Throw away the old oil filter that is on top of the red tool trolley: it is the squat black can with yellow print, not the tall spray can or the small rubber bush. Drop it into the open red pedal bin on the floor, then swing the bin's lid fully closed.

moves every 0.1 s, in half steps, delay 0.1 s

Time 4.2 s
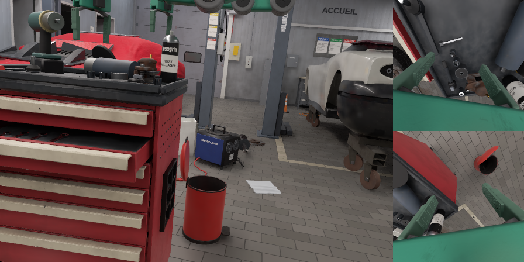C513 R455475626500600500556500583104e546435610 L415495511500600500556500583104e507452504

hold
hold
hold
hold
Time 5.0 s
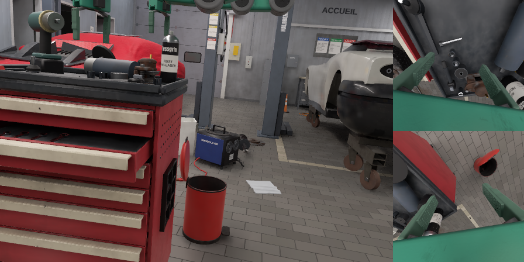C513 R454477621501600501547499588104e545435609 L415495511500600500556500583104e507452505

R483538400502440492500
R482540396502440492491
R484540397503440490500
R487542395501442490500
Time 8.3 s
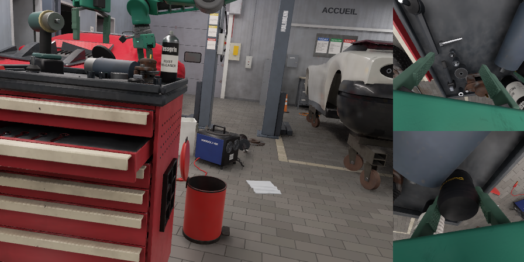C513 R452519568514598510444500583069e530426583 L415495511500600500556500583104e507452505

hold
R501480503e515534505 L500500485500496500500
R505462510e532560512 L499500468500492500500e501500496
R514450530 L500500446500488500500
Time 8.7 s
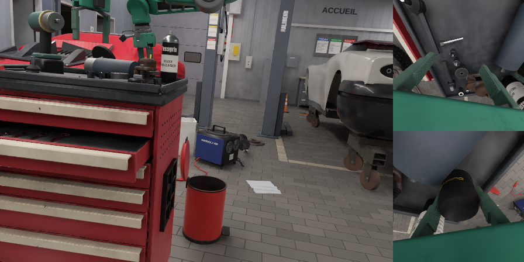C513 R452517568515598510444500583069e531428583 L415495509500600500554500584104e507452505

R527448548 L498500432500486500500
R543458570500500500500 L502500421500482500500
R553470586499500502500 L505500411500478500500
R559490598 L509500404500476500500
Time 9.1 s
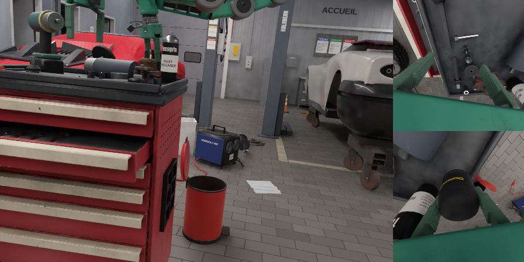C513 R458507579513599509444500583069e541444589 L415495495500600500544500590104e507452501

R560502603 L514502404500478500500
R559512600 L516500404498478499500
R558518602500500500500 L520500404498478499500
R559526600 L525500407498478499500
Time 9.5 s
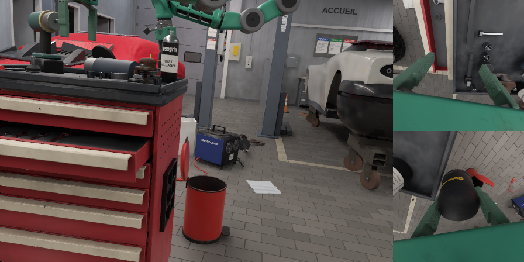C513 R470508599513599509444500583069e555456598 L418495475501600500529499596104e507452496

R559530598499500502500 L527500408499478502500
R558536596 L531500409499478502500
R558540594 L537502411500478500500
R557544591 L538500411498478499500
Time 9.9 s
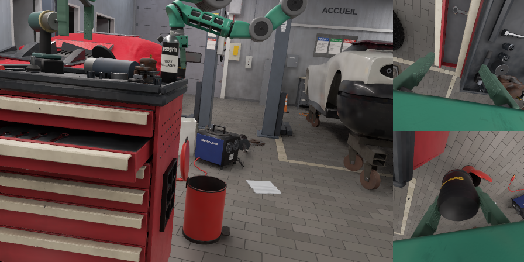C513 R482515619511599508444500583069e567463604 L424495457500600501514499599104e509453492

R558548590501498503500 L542500413498476499500
R555554586 L545500416498476499500
R556560583499500502500 L549500417500478500500
R553564579 L551500419500478500500
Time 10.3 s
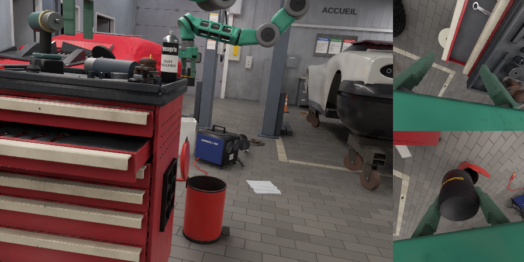C513 R494526637510599508443499582069e578468607 L433495439500600500498500600104e511453487

R552568575 L554500423500478500500
R552576569501500503500 L558500424498478499500
R549582566 L561498425498478499500
R548586559499500502500 L565500428500478500500
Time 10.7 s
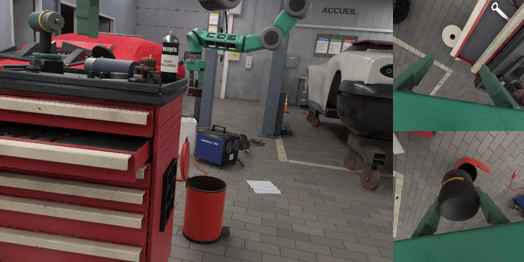C513 R505541652509599507444499583069e584471609 L444495423500600500482500598104e514454483

R546586559499500502500 L566500431500478500500
R545588556e507506504 L569500434500478500500e519488485
R546592554 L572500437498476499500
R544592552499500502500 L575500442498476499500
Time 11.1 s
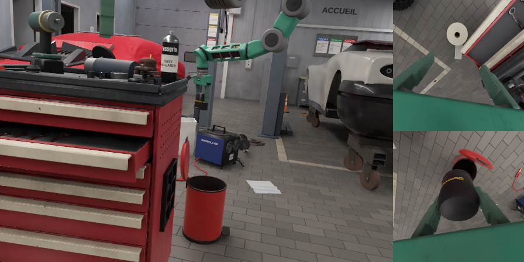C513 R514559663508599507444499583069e587473611 L458495409499600501467499594104e517453479

R546592554 L579500443500478500500
R547588557501500503500 L582500446500478500500
R548584559501498503500 L581500448501478498500
R550578562 L577502455499478497500
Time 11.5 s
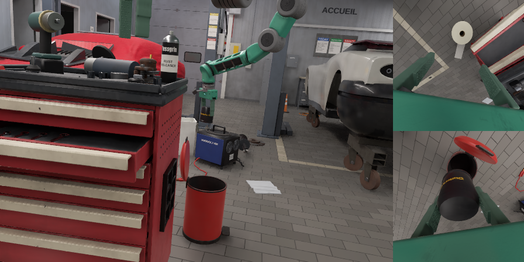C513 R524578674507600506444499583069e585472616 L474495398499600500452499588104e522453477

R547568563499500502500 L571502462498482499500
R536548551e479486548 L554502475500486500500
R525528535e487492534 L536500484500490500500e508494496
R512514516e495496517 L518498491
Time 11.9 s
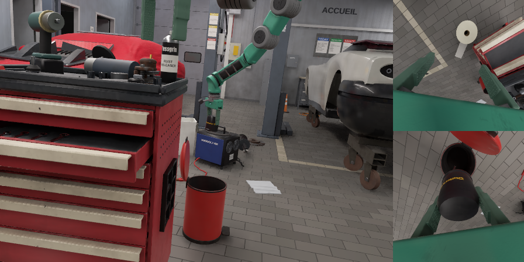C513 R533591686506600506444499583069e579469627 L487496391500600501442499581104e525453474

R504502508e498496508
R499498504e500498500
Re501500498
hold
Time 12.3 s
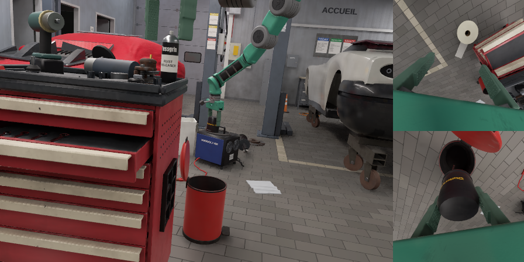C513 R534592687506600506443499582069e579469629 L488495390500600500441500581104e526452474

hold
R500502500 L500504500
R500510500e503512499 L500512500e499512497
R500518500e503522497 L500520500e499522497
R500526500e504532495 L500528500e499530497
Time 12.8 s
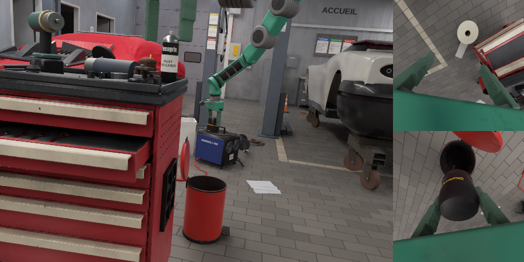C513 R534593687506600506443499582069e578469629 L488496390500600500441500581104e526453474

R499532502e503536497 L500532500e498532499
R497538501e501540498 L499542502e500540500
R499544502e497538503 L499548502e500544500
R499552502e490534512 L500552500e500546500
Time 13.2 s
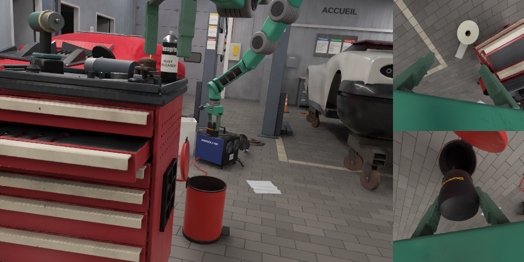C513 R534600687506600506443499582069e579476629 L488503390500600500441500581104e526460474

R499550502e494538506 L500550500e500546500
R498546499e500542500 L500548500e500546500
R498542499e503546497 L500544500e500544500
R500544500e500544500 L500546500e500544500
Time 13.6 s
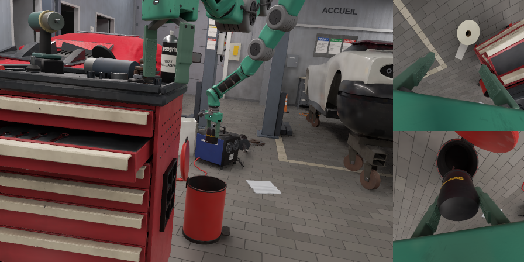C513 R534610687506600506443499582069e577484631 L488513390500600500441500581104e526469475

R499540502e503544497 L500542500e498544499
R499542502e503542499 L500544500e498544499
R499540502e503544497 L500540500e498542499
R499542502e503544499 L500544500e500542500
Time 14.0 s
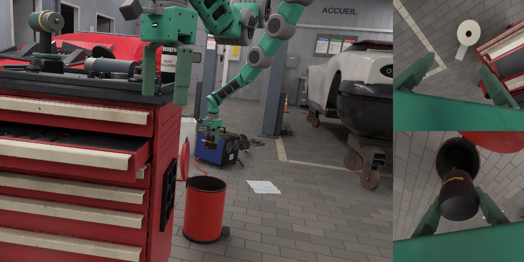C513 R534619687506600506443499582069e577493630 L488522390500600500441500581104e526478475

R499544502e500542500 L499546502e500544500
R500544500e500542500 L499546502e500546500
R500542500e503542499 L500542500e500542500
R498540499e503544497 L500540500e499540497
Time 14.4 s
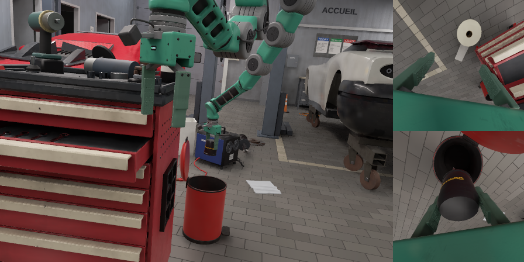C513 R534629687506600506443499582069e577504631 L488532390500600500441500581104e526490475

R500540500e504546495 L500542500e500542500
R499540502e504546495 L500542500e498544499
R499544502e500542500 L500546500e500546500
R497544501e500542500 L500546500e500544500
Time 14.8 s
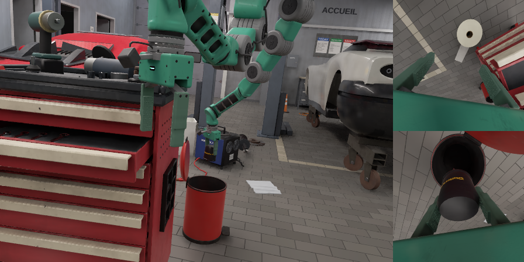C513 R534637687506600506443499582069e577511630 L488540390500600500441500581104e526496475

R497542501e503544497 L499544502e500544500
R499542502e503544499 L500544500e500544500
R500544500e503544499 L500544500e500544500
R499544502e501544498 L500546500e500544500
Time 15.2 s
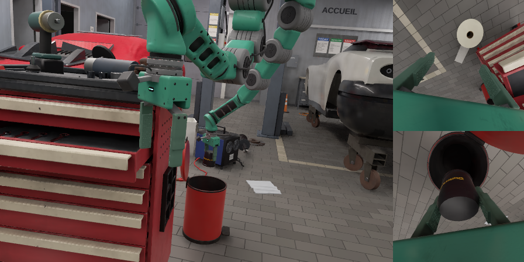C513 R534646687506600506443499582069e577520631 L488549390500600500441500581104e526505475

R500542500e504546495 L499542502e500546500
R500544500e503544499 L499546502e500546500
R500544500e501544498 L500544500e500544500
R499542502e500544500 L500546500e500544500
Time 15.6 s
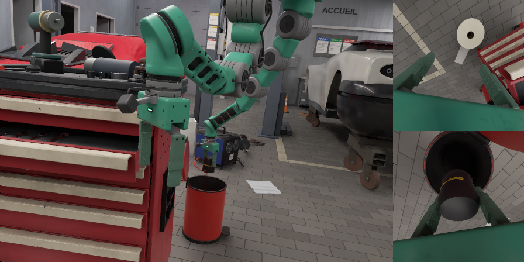C513 R534655687506600506443499582069e577529631 L488558390500600500441500581104e526514475

R499542502e503542499 L500544500e500544500
R499542502e503544499 L500542500e498544499
R500542500e503546497 L500542500e500544500
R499542502e503544497 L500544500e500544500
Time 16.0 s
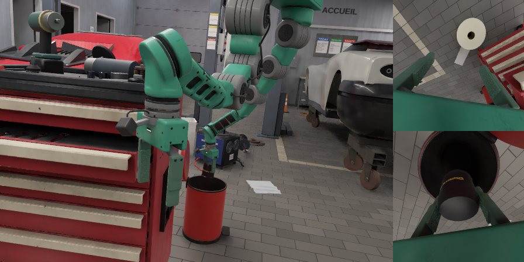C513 R534664687506600506443499582069e577538631 L488567390500600500441500581104e526523475

R500542500e503544497 L500544500e500542500
R497540501e503544499 L499544502e500542500
R497540501e503544497 L499542502e500542500
R497542501e503544497 L500542500e498544499
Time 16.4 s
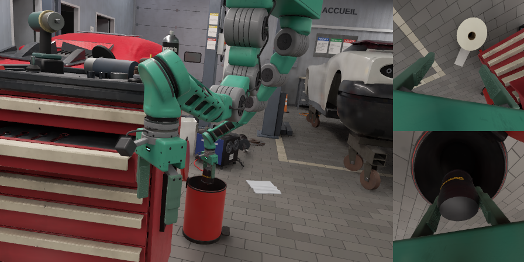C513 R534673687506600506443499582069e577547630 L488576390500600500441500581104e526532475

R499538502e506548494 L500540500e499542497
R500532500e512550487 L500534500e499540497
R499524502e512542489 L500526500e499532497
R500518500e506524495 L500518500e499522497
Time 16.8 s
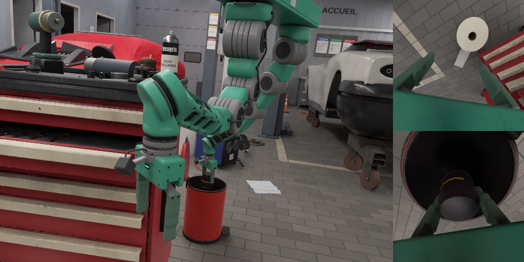C513 R534680687506600506443499582069e578556629 L488584390500600500441500581104e526541474

R499510502e500508500 L500510500
R499502502
hold
hold
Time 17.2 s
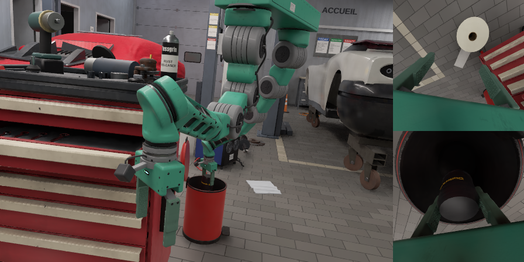C513 R534683687506600506443499582069e579560629 L488586390500600500441500581104e526544474

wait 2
R499498502500500500523
hold
R500498500
R500494500
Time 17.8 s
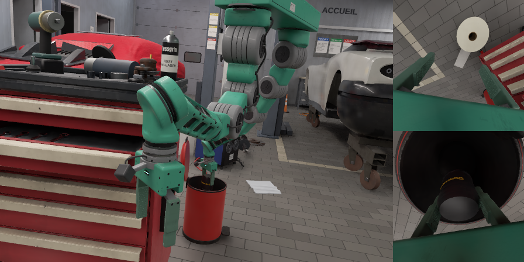C513 R534683687506600506443499582070e579560629 L488586390500600500441500581104e526544474

R501482496502496501500
R501462496504490501500
R502434492506484500500
R502408492507478498500
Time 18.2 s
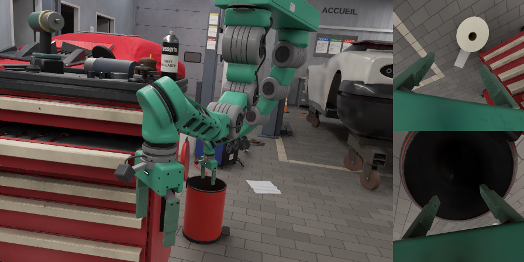C513 R534679687506600507441497581092e583562624 L488586390500600500441500581104e526544474

R499392491509476497500
R494388492509474497495
R488386490509472497500
R486386491508472494490
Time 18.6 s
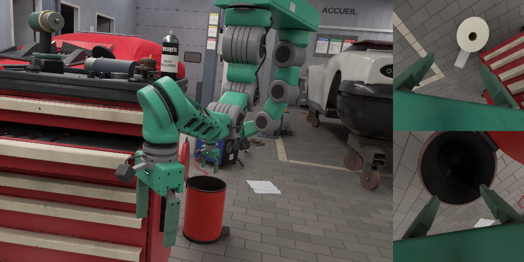C513 R533658685505599515429493570092e593566612 L488586390500600500441500581104e526544474

R480388490510472495500
R474390490510472495485
R466392489511470493500
R457394491511468491496
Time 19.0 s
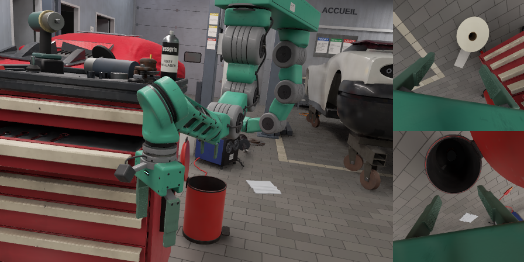C513 R530635683504597523416491554078e598565606 L488586390500600500441500581104e526544474

R444402493512466489500
R430410495512464489500
R413426496512464489500
R404446499514466488500
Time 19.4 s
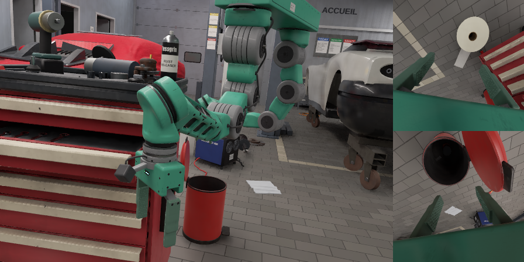C513 R519615681504595532405493532074e594564608 L488586390500600500441500581104e526544474

R400472504512470489500
R403492507509476490500
R429504507506484494500
R455506505505490497500
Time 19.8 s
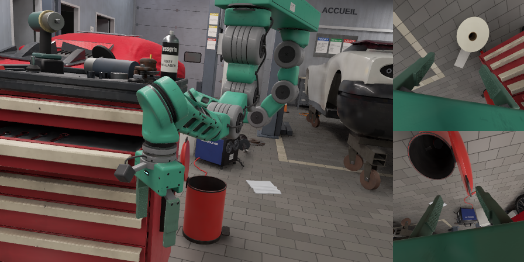C513 R499608682504591540401499511074e581560613 L488586390500600500441500581104e526544474

Re488484505
R496504499
R502502501500500500500
hold
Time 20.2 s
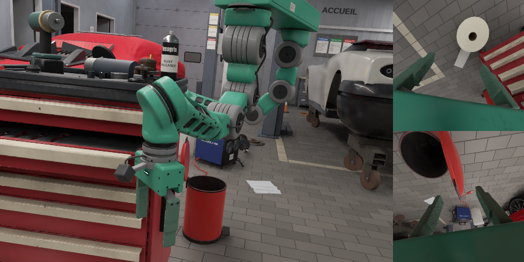C513 R494609682503591542400501506074e576558614 L488586390500600500441500581104e526544474

hold
R500500500
R502504501
R503520509
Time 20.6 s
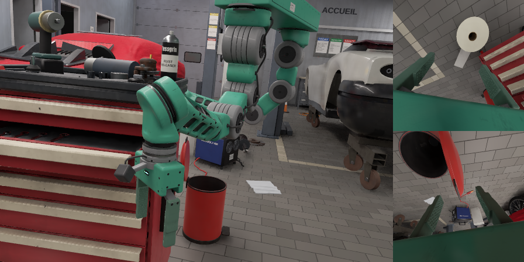C513 R493609682503591542400501506074e576558614 L488586390500600500441500581104e526544474

R504538520
R504558528
R509566532
R533556523503506503500
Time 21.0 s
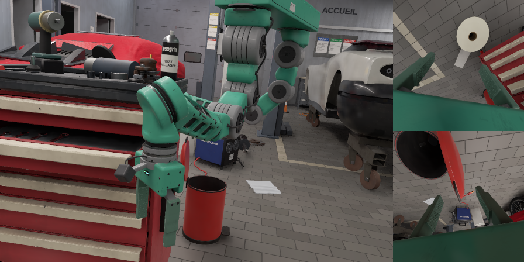C513 R494615686503591542400501506074e576558615 L488586390500600500441500581104e526544474

R563538514506512506500
R593524498510520509500
R611516493513526512500
R619524489514530515500
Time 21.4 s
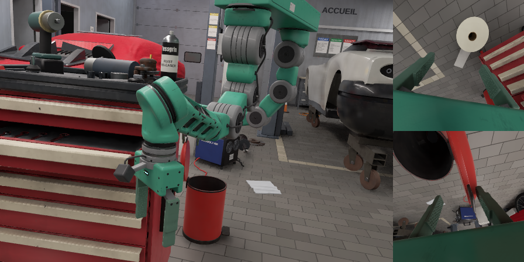C513 R505624689503589545401496514074e584562612 L488586390500600500441500581104e526544474

R619536494514532515500
R615548494512534514500
R606556496512536516500
R593560498511534518500
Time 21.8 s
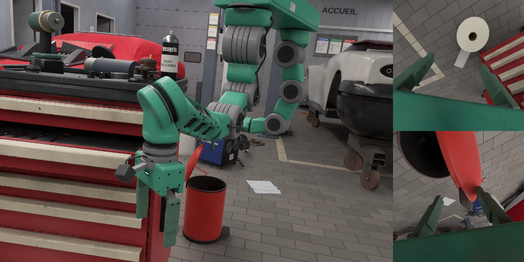C513 R527628687503585553408482534073e604565601 L488586390500600500441500581104e526544474

R580556498510534520500
R570556497510534520500
R561554498510532522500
R555554498510532522500
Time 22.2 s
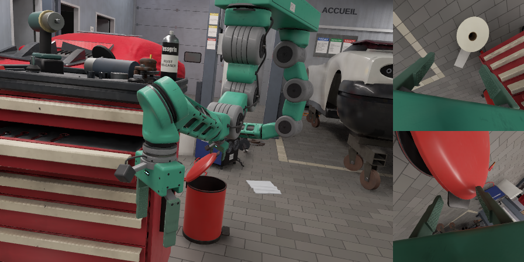C513 R545640687505581558422467553074e613565593 L488586390500600500441500581104e526544474

R551552497508530521503
R545554497507530523500
R540554500507532525505
R535554501505532525500
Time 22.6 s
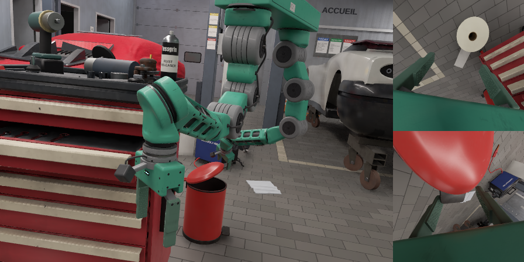C513 R555651686505579562441452565074e617565589 L488586390500600500441500581104e526544474

R532552504505532525509
R530554505503532524500
R528554505503530524500
R522548505503528524500
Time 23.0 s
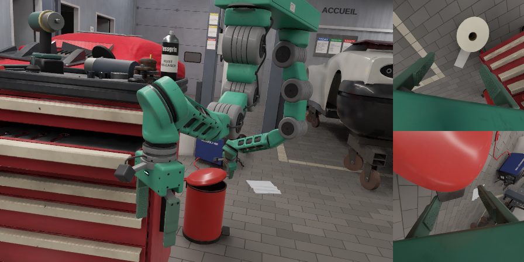C513 R562663687506578563467442574083e616566588 L488586390500600500441500581104e526544474

R517542505502524521503
R513532506502520515500
R510528503501516511500
R507520504501512509500
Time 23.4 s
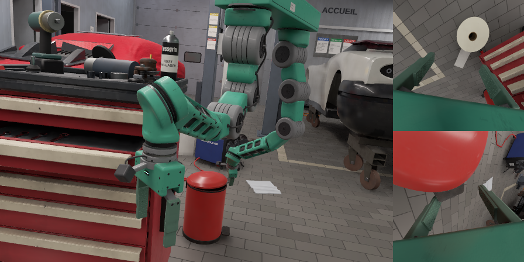C513 R566672687505578563489438578086e613567590 L488586390500600500441500581104e526544474

R505514506501508509500
R503510505502506507500
R503508505501504504500
R503506505501504503500
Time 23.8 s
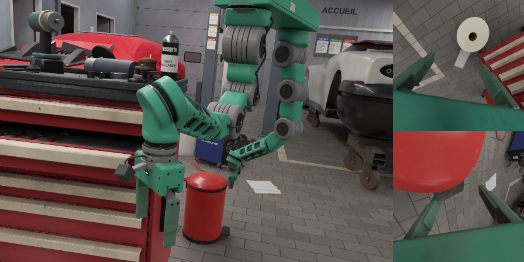C513 R568676687505578563498437578086e612567591 L488586389500600500441500581104e526544474

R503504505501504503500
R503504505501504503500
R503506505501504503500
R503506505501506503500
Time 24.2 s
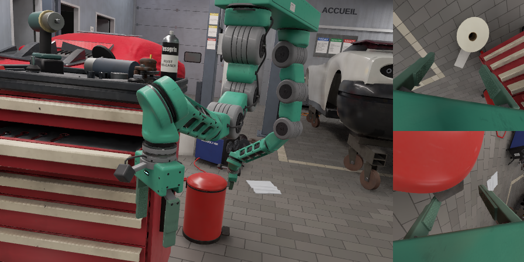C513 R568677687505578563502437578086e611568591 L488586390500600500441500581104e526544474

R503506505501506503500
R501508504501504503500
R502506501501504504500
R504498489501506504500
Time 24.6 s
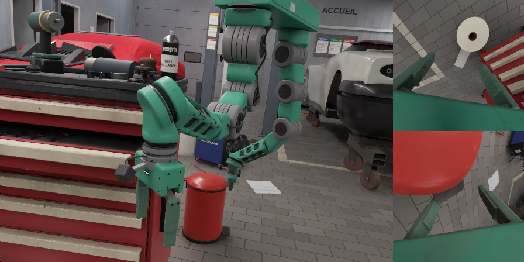C513 R568679687505578563506437577086e610568592 L488586390500600500441500581104e526544474

R508484475501506504500 L500500500
R511462459
R516442450
R521426448
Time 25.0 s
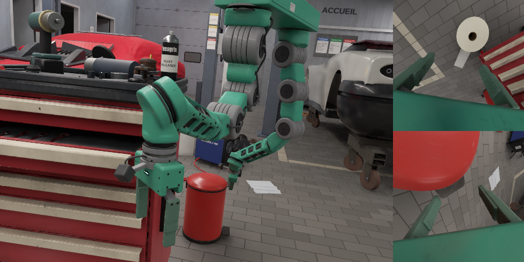C513 R569675683505577563511437577086e615567588 L488586390500600500441500581104e526544474

R523420453
R523420459
R522430463
R517448474
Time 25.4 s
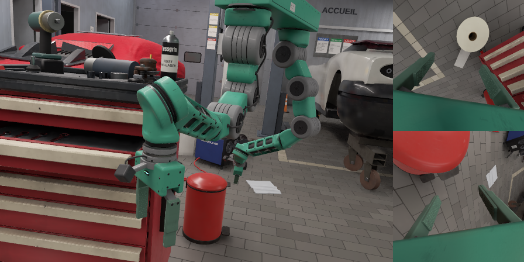C513 R574660673505578563511437577086e628561577 L488586390500600500441500581104e526544474

R511470485500502500500
R504486495
hold
hold
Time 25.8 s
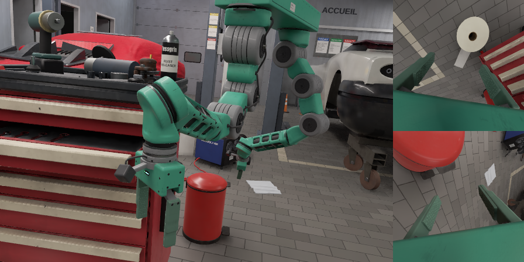C513 R576652669505578563511437577086e633557573 L488586390500600500441500581104e526544474

R500500500
hold
hold
hold
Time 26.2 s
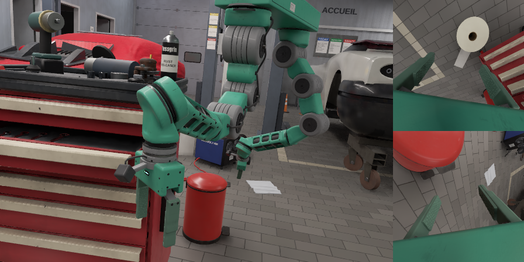C513 R576652669506578563511437577086e633557573 L488586390500600500441500581104e526544474

hold
hold
hold
hold
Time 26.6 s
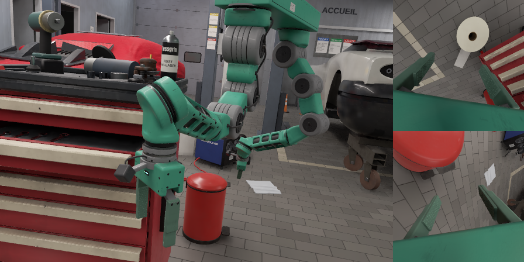C513 R576652669506578563511437577086e633557573 L488586390500600500441500581104e526544474

done
